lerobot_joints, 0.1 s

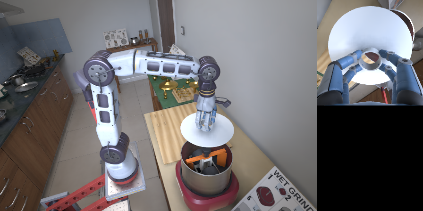R joints 18 3 99 0 77 118, 707 -138 351, 1 0 -100, -73 -69 -1, 36, tips 19 -25 146, 18 27 146, -18 26 146, -18 -25 146. Torso joints 402. Base. Camera 419 -671 870, 14 81 -56, 96 -25 -12
{"j1.pos": 18.2, "j2.pos": 3.4, "j3.pos": 98.8, "j4.pos": 0.1, "j5.pos": 77.0, "j6.pos": 118.2, "grip.pos": 29, "thumb_x.pos": 19.3, "thumb_y.pos": -25.0, "thumb_z.pos": 145.7, "index_x.pos": 18.4, "index_y.pos": 27.2, "index_z.pos": 146.0, "middle_x.pos": -18.4, "middle_y.pos": 26.5, "middle_z.pos": 145.8, "ring_x.pos": -18.4, "ring_y.pos": -25.1, "ring_z.pos": 145.6, "t1.pos": 402.1, "forward.pos": 0.0, "left.pos": 0.0, "turn_left.pos": 0.0}

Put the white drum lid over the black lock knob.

{"j1.pos": 24.3, "j2.pos": 3.0, "j3.pos": 100.9, "j4.pos": -0.2, "j5.pos": 75.3, "j6.pos": 112.3, "grip.pos": 17, "thumb_x.pos": 18.2, "thumb_y.pos": 7.7, "thumb_z.pos": 129.9, "index_x.pos": 18.4, "index_y.pos": -19.8, "index_z.pos": 120.1, "middle_x.pos": -18.4, "middle_y.pos": -19.5, "middle_z.pos": 120.9, "ring_x.pos": -18.4, "ring_y.pos": 19.7, "ring_z.pos": 120.7, "t1.pos": 402.1, "forward.pos": 0.0, "left.pos": 0.0, "turn_left.pos": 0.0}
